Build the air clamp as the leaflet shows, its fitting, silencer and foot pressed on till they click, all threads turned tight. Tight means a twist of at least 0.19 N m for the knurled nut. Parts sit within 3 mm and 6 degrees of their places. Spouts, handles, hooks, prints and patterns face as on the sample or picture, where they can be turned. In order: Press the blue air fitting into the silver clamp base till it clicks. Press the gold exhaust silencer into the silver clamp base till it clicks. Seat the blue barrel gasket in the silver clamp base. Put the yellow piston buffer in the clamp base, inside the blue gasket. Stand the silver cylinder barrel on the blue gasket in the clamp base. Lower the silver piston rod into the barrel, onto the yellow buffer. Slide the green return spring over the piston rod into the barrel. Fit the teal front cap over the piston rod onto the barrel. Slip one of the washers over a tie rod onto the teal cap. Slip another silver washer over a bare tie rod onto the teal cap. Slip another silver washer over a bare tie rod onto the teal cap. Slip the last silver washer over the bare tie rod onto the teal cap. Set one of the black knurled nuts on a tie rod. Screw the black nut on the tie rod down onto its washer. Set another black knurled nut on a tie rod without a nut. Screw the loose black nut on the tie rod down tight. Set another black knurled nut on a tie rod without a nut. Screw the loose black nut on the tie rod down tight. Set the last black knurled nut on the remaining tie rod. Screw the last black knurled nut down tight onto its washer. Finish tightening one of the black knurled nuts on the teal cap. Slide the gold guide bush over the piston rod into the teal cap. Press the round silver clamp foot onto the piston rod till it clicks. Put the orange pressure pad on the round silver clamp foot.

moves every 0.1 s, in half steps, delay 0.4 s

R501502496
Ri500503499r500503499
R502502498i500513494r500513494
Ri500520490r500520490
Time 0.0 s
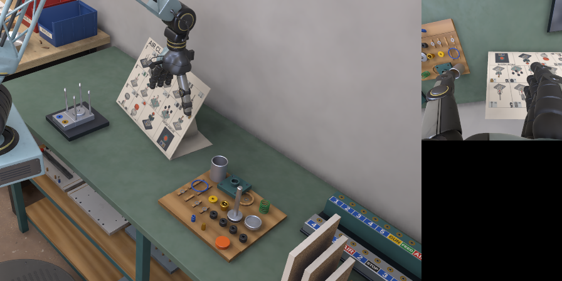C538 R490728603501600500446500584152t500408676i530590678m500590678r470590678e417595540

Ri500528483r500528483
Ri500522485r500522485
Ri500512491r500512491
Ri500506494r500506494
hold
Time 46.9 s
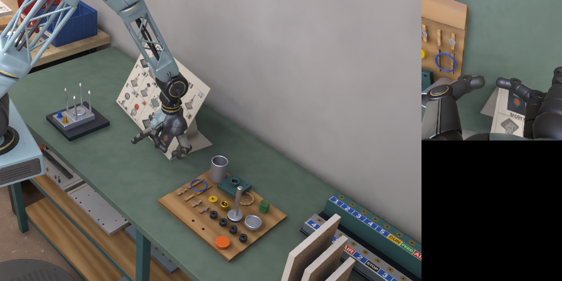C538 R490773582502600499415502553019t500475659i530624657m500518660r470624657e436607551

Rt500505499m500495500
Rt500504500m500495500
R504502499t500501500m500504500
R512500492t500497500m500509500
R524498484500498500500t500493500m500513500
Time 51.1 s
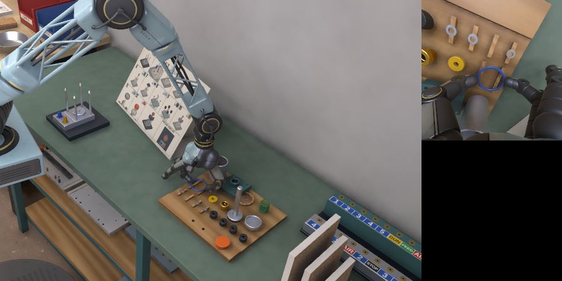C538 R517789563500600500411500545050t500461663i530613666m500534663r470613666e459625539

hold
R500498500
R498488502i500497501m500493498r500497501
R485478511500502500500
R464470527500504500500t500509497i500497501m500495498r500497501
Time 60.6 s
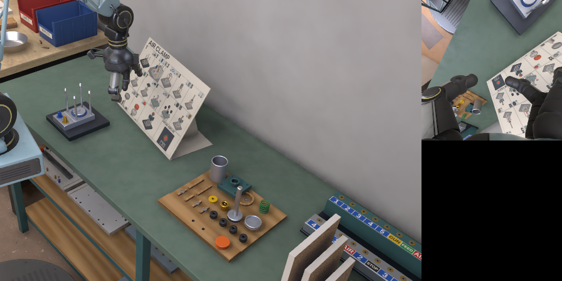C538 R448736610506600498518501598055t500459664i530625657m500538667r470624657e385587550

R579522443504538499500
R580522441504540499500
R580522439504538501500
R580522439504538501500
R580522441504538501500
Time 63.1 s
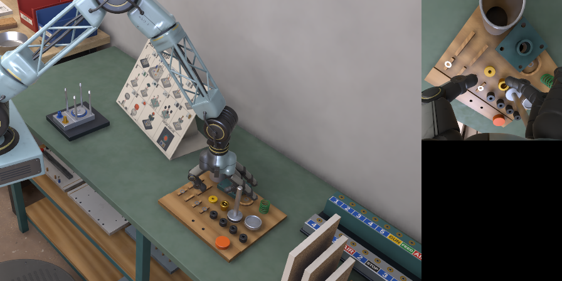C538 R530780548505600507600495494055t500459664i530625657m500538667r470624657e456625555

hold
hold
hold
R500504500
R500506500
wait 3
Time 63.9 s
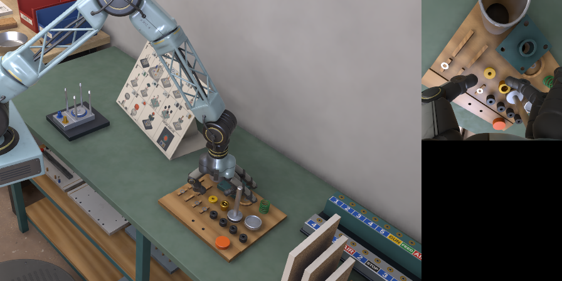C538 R530782548506600507600495494055t500459664i530625657m500538667r470624657e457626554

R502510498t500504495m500497495
R502518498t500507494m500494494
R502522498t500510495m500491495
R502522498500502500500t500509497m500490497
R500524498m500494499
R500524498t500504500m500494500
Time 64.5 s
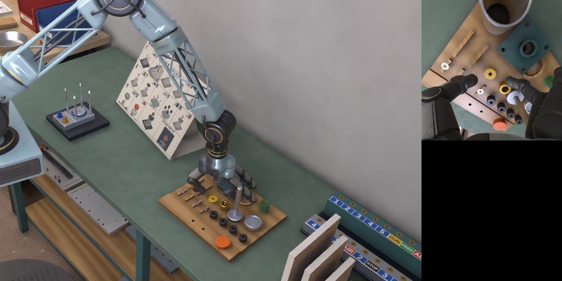C538 R530783548506600507600495494054t500460663i530625657m500537666r470624657e457626554

R500524498t500503501m500496500
R502520498t500504500i500499501m500497499
R502514500t500509497i500495504m500490494r500495504
Rt500501500i500501500m500499500r500501500
Rt500501499i500500501m500496499r500500501
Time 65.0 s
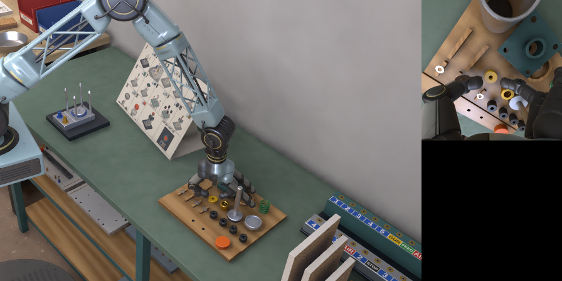C538 R530788548506600507600495493031t500471657i530625657m500526660r470624657e460629554

Rt500503498i500495505m500492497r500494505
Rt500500501i500500499m500502501r500501500
Rt500500501m500503502r500502498
Rt500502500i500504496m500498500r500506495
R502504498t500504499i500501499m500493498r500500499
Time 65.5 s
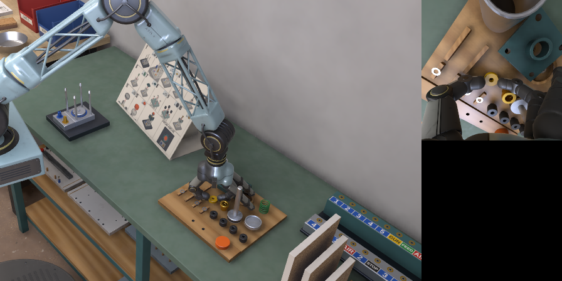C538 R530790548506600507600495493022t500475657i530624657m500521659r470624657e461631554

R502506498t500506497i500497503m500489495r500494504
Rt500501500i500505495m500499500r500502498
Rt500504499i500505496m500495498r500501499
Rt500506498i500499500m500492497r500495504
Ri500492506m500491495
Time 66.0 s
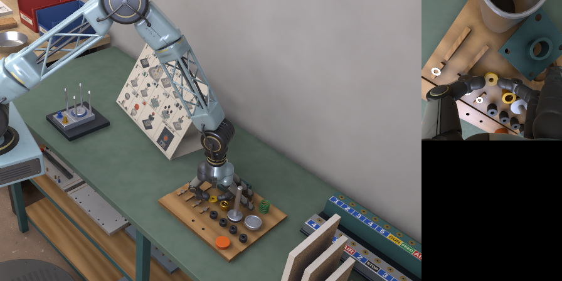C538 R530790548506600507600495493021t500476658i530619662m500520660r470622659e461631554

R502502498i500492506r500492506
R502490498i500492506m500490495r500492505
R502470498t500506497i500492505r500492505
R500444498i500492505m500491496r500492505
R500424500i500492505r500492505
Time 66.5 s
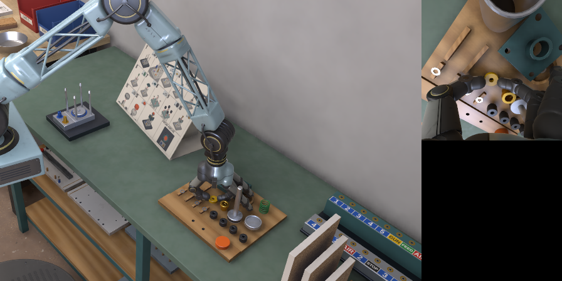C538 R530790548506600507600495493021t500476658i530618663m500521660r470616664e461631554

R495412505502498502500i500492505r500492505
R485412511i500492505r500491504
R463428529500492502500
R439446547498488502500i500496502r500495502e405436544
R418468561500484502500e403440545
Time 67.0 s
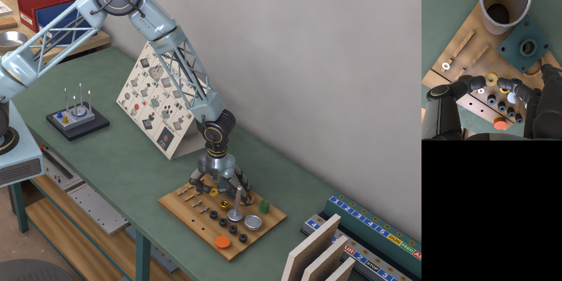C538 R530779548506600507600494493021t500476658i530606670m500520660r470605671e456624554

R411480567500484502500e406446540
R411488567500484502500i500498500r500499501e409450534
R411488567500482502500e410454532
R409490567500482502500i500498501e410456530
R408488569500484502500e410460528
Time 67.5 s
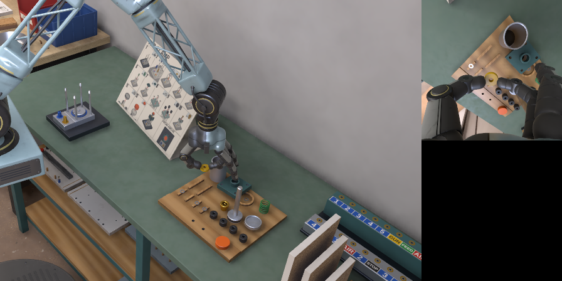C538 R518762557505600507600495501021t500476658i530598675m500520660r470596675e439611557

R411488567500484502500e413464525
R411488567502482502500e414466521
R411488567502482502500
R411488567500484500500
R411488567500484500500
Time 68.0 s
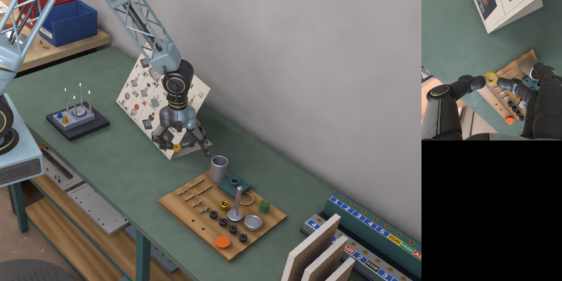C538 R494758575504600507599495516021t500476658i530595676m500520660r470595676e422601561

R409488567502482502500
R411488567502482502500
R411488565500482502500
R411488567500484502500
R411488567502484502500
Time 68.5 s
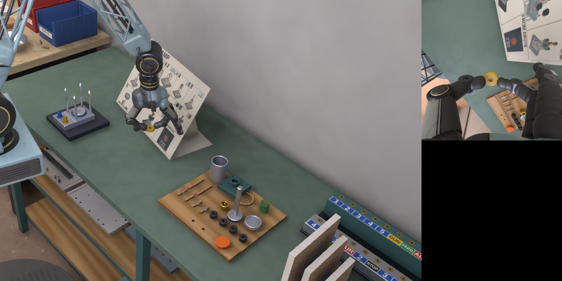C538 R471754593504600508595494530021t500476658i530595677m500520660r470595676e405594561

R411488567502484502500
R411488565502482500500
R411488567502482500500
R411488567502482502500
R413488568502484502500
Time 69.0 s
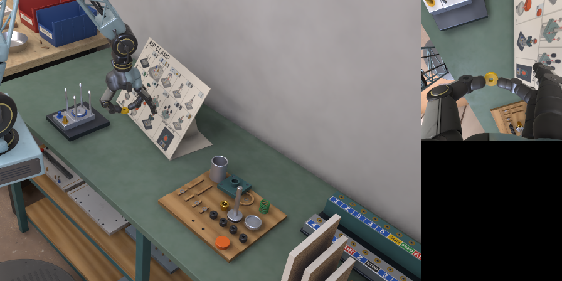C538 R447750611502600508590495544021t500476658i530595677m500520660r470595676e391590560

R413488568502484502500
R411488567502484500500
R413494564502484500500
R426518554502486502500
R444546542502488502500
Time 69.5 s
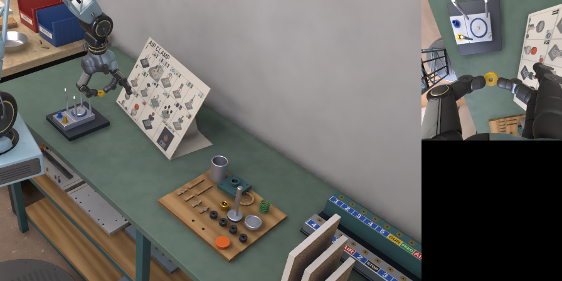C538 R424747628501600509582494557021t500476658i530595677m500520660r470595676e381588559

R470570525e495534601
R490580510
R500584500
R505582497
R505578495
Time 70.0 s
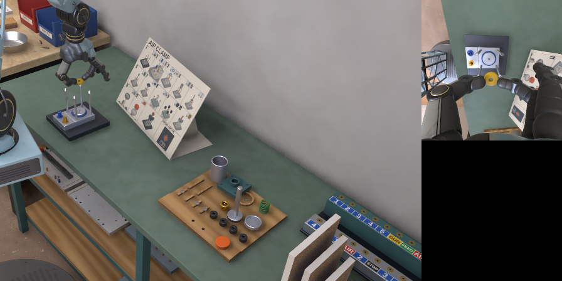C538 R403748644500600509574494567021t500476658i530595677m500520660r470595676e377589565

R505572495500500500500
R503556496
R502536498
R503518496
hold
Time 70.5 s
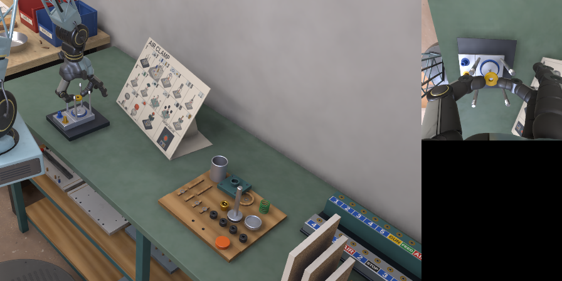C538 R401768645499600509574494567021t500476658i530595677m500520660r470595676e383597583

hold
hold
hold
R502506498499498506500
R505512497496498511500
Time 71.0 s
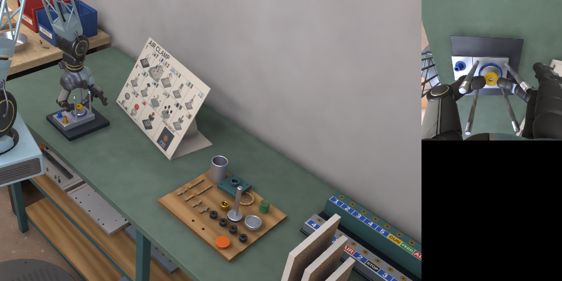C538 R401777645500600509573494568021t500476658i530595677m500520660r470595676e387601590

R505516497
R504516499
R500514498
R502516498
hold
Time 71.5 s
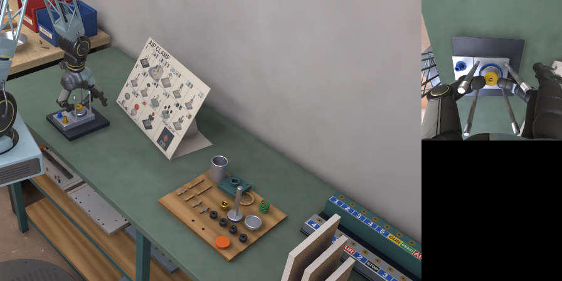C538 R401777645496600508573497568021t500476658i530595677m500520660r470595676e390602590

R502512498
hold
hold
hold
R502512498t500512494i500504498m500484493r500504498
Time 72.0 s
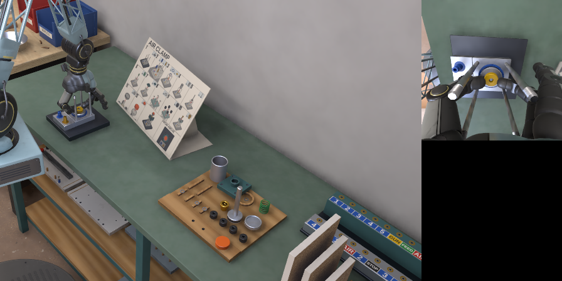C538 R401780645495600507573499568021t500476658i530595677m500520659r470595676e393604592

R502518498t500518490i500505497m500474486r500505498
R502522498t500521488i500502498m500470482r500502499
R502526498t500520489i500499500m500469481r500499500
R502526498i500498501r500497501
Ri500498501m500469482r500498501
R502518498
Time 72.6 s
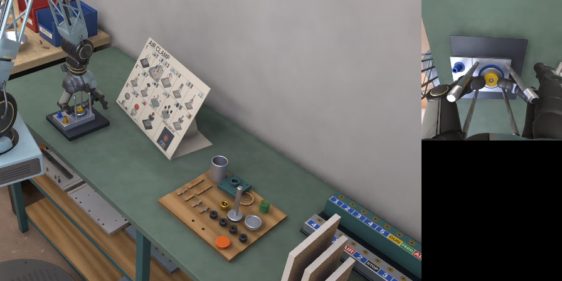C538 R401780645495600507573499568021t500476657i530597675m500521659r470597675e393604592

R502510498
R502506498
R502502498
R503502496
hold
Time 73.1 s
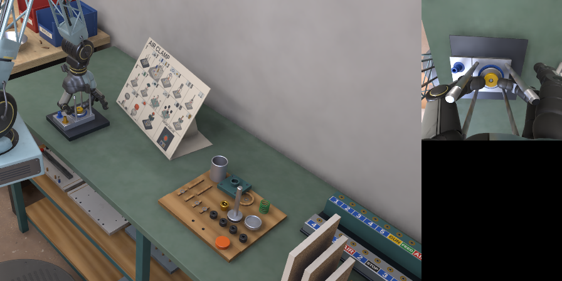C538 R401780645495600507573499568022t500476657i530596676m500521659r470596676e393604593

hold
R502504498t500516491m500476486r500499500
R502502498t500506497m500491496
Rt500499500m500499500r500501500
R502500498m500501500r500501500
Rt500499500
R502498498t500498500m500502500
R503488496t500496500m500504500
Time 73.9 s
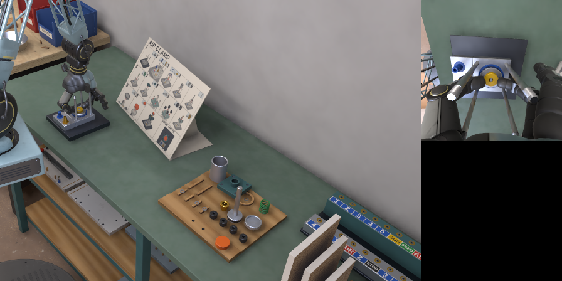C538 R402780645495600507573499568021t500476658i530596676m500520660r470595676e393604592

R503478496t500496500i500505498m500504500r500505497
R503474496t500498500i500517491r500516491
R502478498i500520488m500502500r500519489
R502488498i500518488r500519488
Ri500514490r500514490
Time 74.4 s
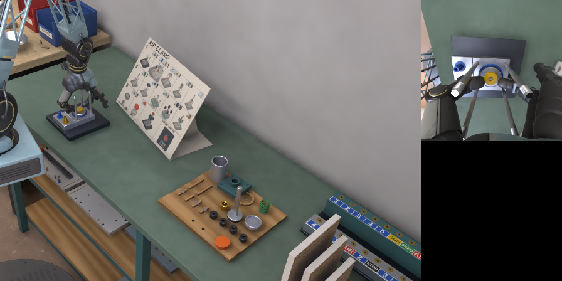C538 R401778645495600507573499568026t500473658i530596676m500523660r470596676e392603591

Ri500509493r500509492
Ri500506495r500505495
Rr500504496
Rt500498503i500504496m500503503
Rt500485514m500516513r500505496
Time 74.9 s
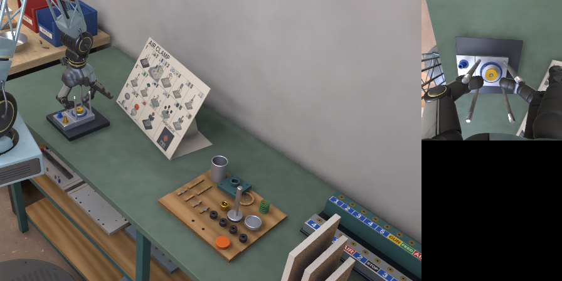C538 R401773645495600507573499568030t500472658i530621660m500525660r470621661e389600587

Rt500464520m500540519r500503497
Rt500449517i500505496m500550516r500505496
Rt500451506m500543506r500502498
Ri500503497m500529499
Rt500483496m500515497
hold
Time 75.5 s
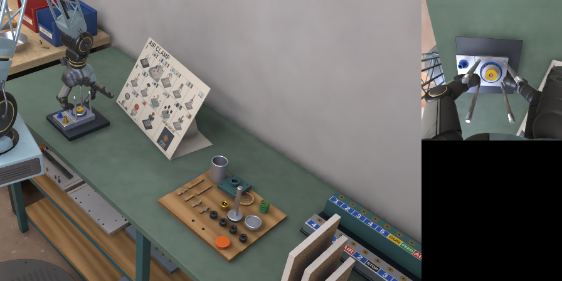C538 R401773645495600507573499568060t500458671i530621660m500542673r470622659e389600587

hold
R502488498t500502500m500497500
R505468497t500506500m500493500
R509442494t500509500m500490500
R519424488t500510499m500490499
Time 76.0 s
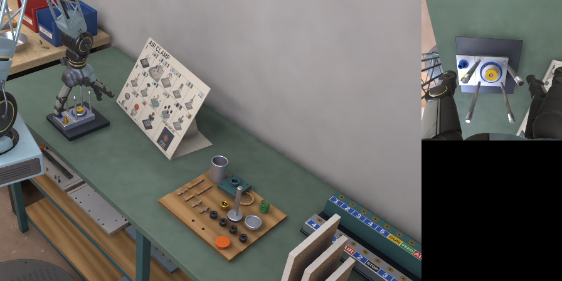C538 R401773645495600507573499568152t500409676i530625657m500590678r470624657e389600587

R532416482t500509499m500490500
R548418475498500500500t500508499m500490500
R561426470t500507500m500489500
R575434464t500507500m500489500
R584444460t500507500m500489500
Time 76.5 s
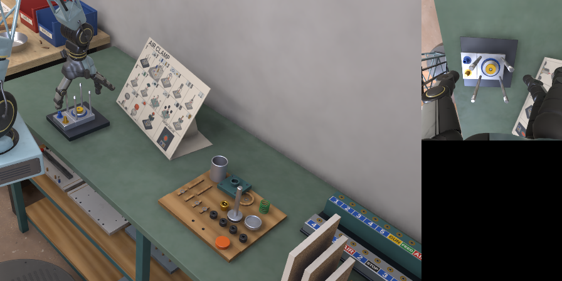C538 R403763644495600507573499568139t500418677i530625656m500580678r470624657e385595578

R591452455496500499500t500507500m500489500
R594460452t500507500m500488500
R598466451t500508500m500488500
R600470449498500500500t500509500m500488500
R603470448t500509500m500495500
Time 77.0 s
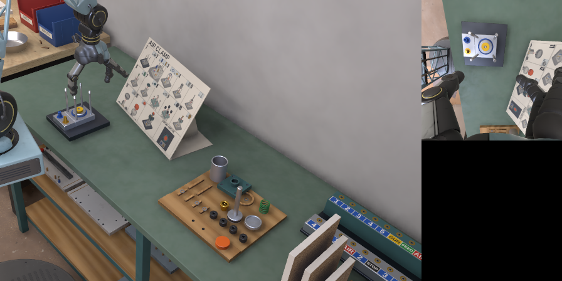C538 R418744637495600507573499568112t500429676i530625656m500564678r470624657e382589561

R603470448496500499500t500509500m500495500
R602472450496500497500t500509500m500497500
R602472450t500509500
R603472448t500509500
R603472448t500502499i500499501m500493499
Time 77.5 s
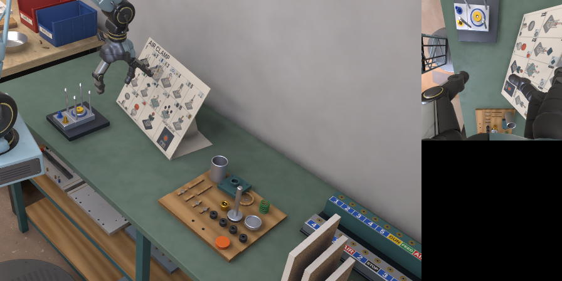C538 R442734624496600505573499569085t500439676i530625656m500547678r470624657e386588555

R602472450496500497500t500512498i500494505m500477495r500495504
R602472450t500502500i500500501m500501500r500501500e520510522
R600472449t500502500i500501499m500507501
R600472449
R603472448498502498500
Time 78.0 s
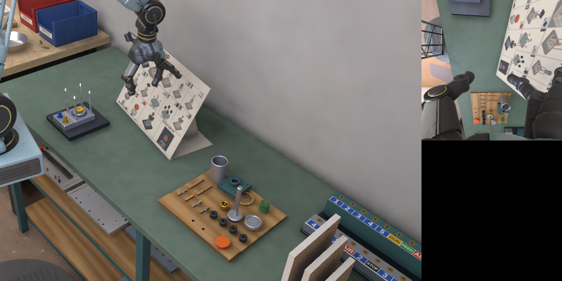C538 R467726611497600504573500569070t500450676i530625657m500544678r470624657e393589555

R603472448
R600474449496500497500
R600480451
R598490451
R596506452
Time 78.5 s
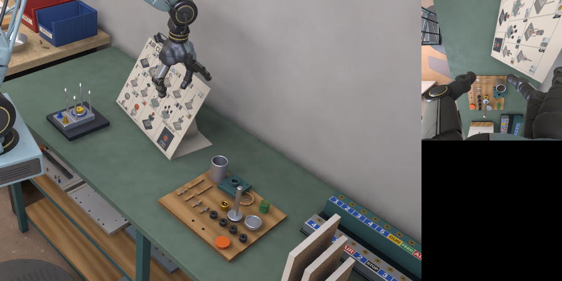C538 R493717599498600503573500568066t500454676i530624657m500543678r470624657e403592557

R591524455
R579544461498500498500
R566560467
R548574475
R534582483
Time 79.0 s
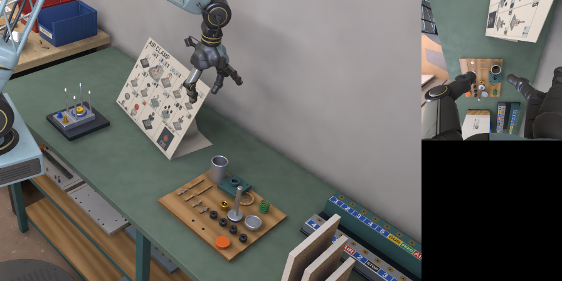C538 R517713586499600501573500568067t500454676i530624657m500544678r470624657e418599559

R521586488
R514584493
R509582496498500498500e507518536
R504582499e504518538
R502584500e505518536
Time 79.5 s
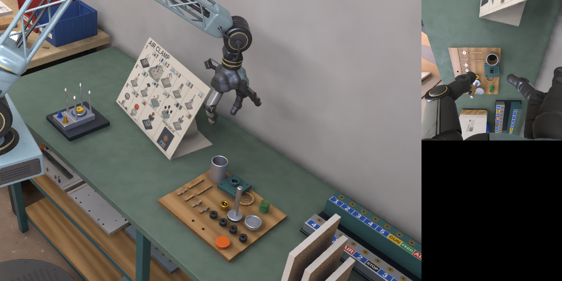C538 R532728579499600500573500568067t500454676i530624657m500544678r470624657e434608561

R500582498e508518530
R501578496e508518530
R502570498e506516530
R502554500e498512528
R502538500e492504527
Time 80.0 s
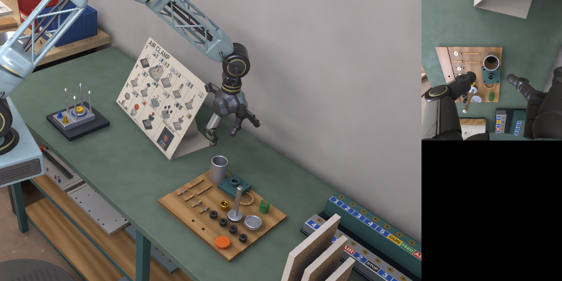C538 R534748578500600500573500568067t500454676i530624657m500544678r470624657e442616565

R500520498
hold
hold
hold
R503514496
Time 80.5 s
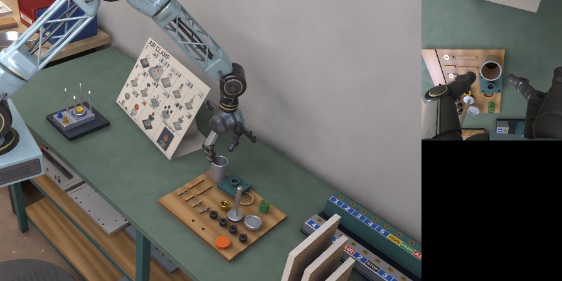C538 R534764578500600500573500568067t500454676i530624657m500544678r470624657e449622567

R503526496
R503540496
R502544498502502502500
R502538498
R502528498
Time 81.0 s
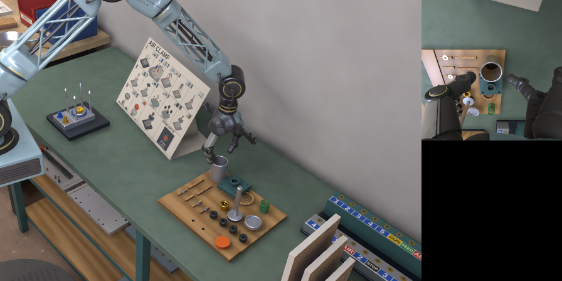C538 R534766578500600500573500568067t500454676i530624657m500544678r470624657e449623567

R502516500
hold
hold
hold
R500504498t500502500m500499500
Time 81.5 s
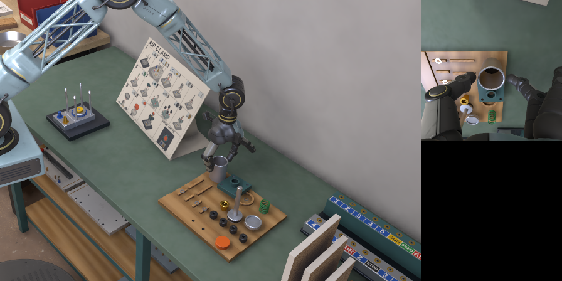C538 R534774577499600500574500568067t500454676i530624657m500544678r470624657e453627567

Rt500505500m500495500
R502504498
R504504501t500505500m500495500
Rt500505500m500495500
Rt500505500m500495500
Rt500499500m500495500
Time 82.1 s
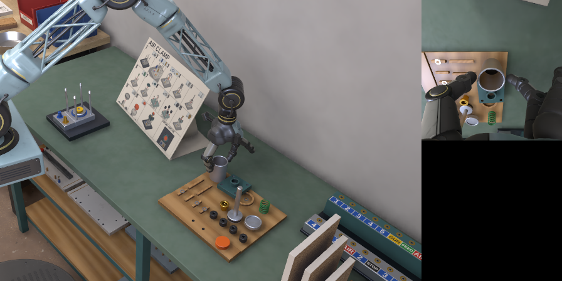C538 R534774578499600500574500568062t500456676i530624657m500542678r470624657e454627567

Rt500503499m500495499
Rt500511498i500494505m500484496r500495504
R502494498t500519495i500493506m500474492r500493506
R502478498t500520495i500492506m500472491r500492506
R502454498t500521495i500492506m500471491r500492506
R500430498t500520495i500492506r500492506
R502414498i500492505m500470491r500492505
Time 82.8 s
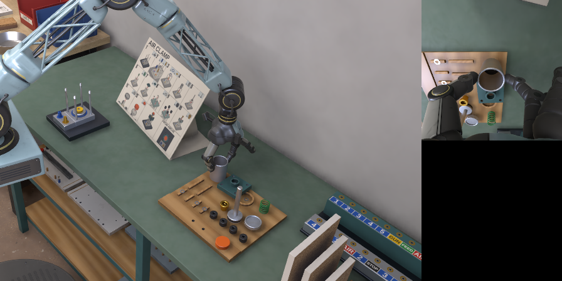C538 R534774578499600500574500568052t500460676i530624658m500536678r470624658e454627567

R500406498i500492505r500492505
R498406498i500492505r500492505
R496406501500500500500i500492505r500492505e430450512
R489406506i500492505r500492504e428450514
R479406512i500492504r500492504e422450510
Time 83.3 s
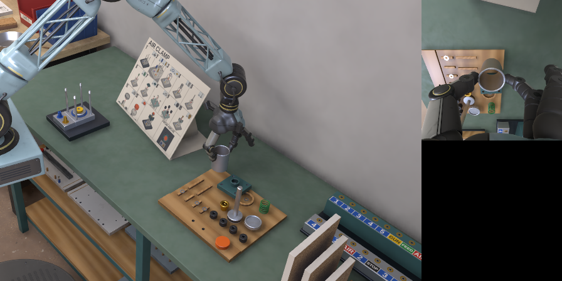C538 R534761578500600500574500568050t500462675i530611667m500535678r470611667e448621565

R466408517r500493504
R455414521
R441424529i500497501
R427434536
R418448542
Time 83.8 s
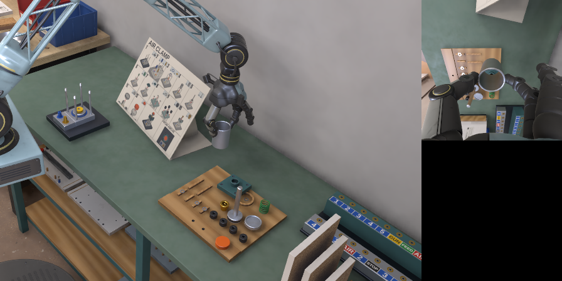C538 R531736579500600501574499568050t500462675i530599674m500535678r470599674e435610563

R409460545
R404474548
R400482551
R397486552
R397488552
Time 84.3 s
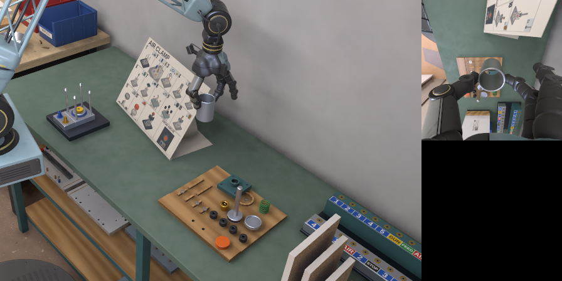C538 R515717587501600500574499568050t500462675i530594676m500535678r470595677e417598560

R400490551
R400490551
R398490550501498504500
R398488550
R398490550
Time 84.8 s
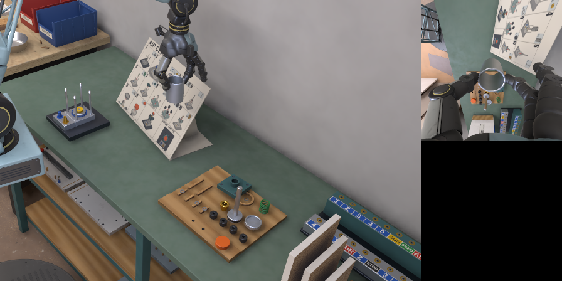C538 R489711601501600500574499568050t500462675i530594676m500535678r470595677e398590554

R397490552
R397490552
R398488550
R400488551
R400490549
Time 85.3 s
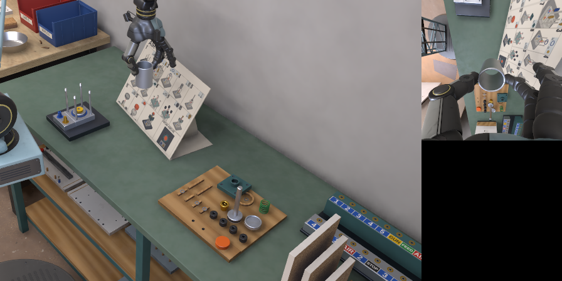C538 R462708614500600501573500568050t500462675i530594676m500535678r470595677e384586547

R402496549
R404504550
R409516547
R413530543
R423546537
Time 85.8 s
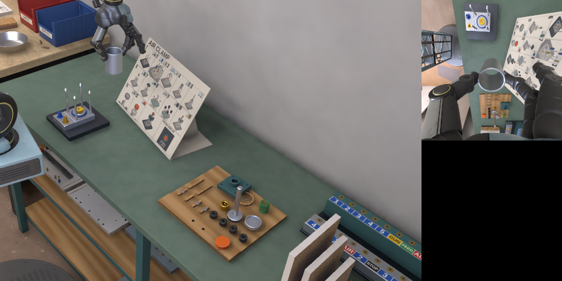C538 R436705628500600501573500568050t500462675i530594676m500535678r470595677e375584540

R436560534
R450572524502500502500
R464580517
R475584511
R486584507
